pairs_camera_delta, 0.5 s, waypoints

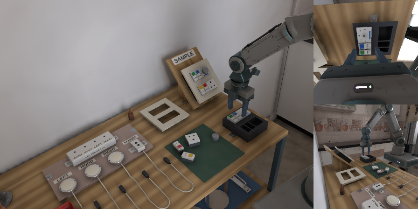R 325 21 1237, 9 79 61, 63 43 -65, 57. Base. Camera 886, -9 -79 -61

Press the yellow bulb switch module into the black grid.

position x=-146 y=+84 z=-90 rotation rx=-1.7 ry=-13.1 rz=-10.4 | base forward=+0 left=+0 turn_left=+0.0
